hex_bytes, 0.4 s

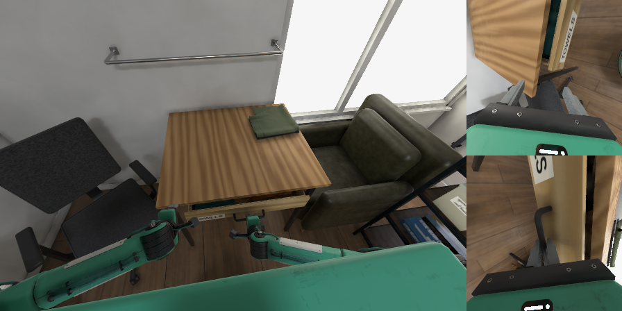R 74 833 339, -10 66 74, -10 -75 65, 12. L -217 674 274, -8 78 62, 12 62 -78, 81. Base. Head -9 49. Camera 1546, 0 75 66, 100 0 0

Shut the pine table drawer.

8098C68E3800800800EC0800800800800800800447800800800800800
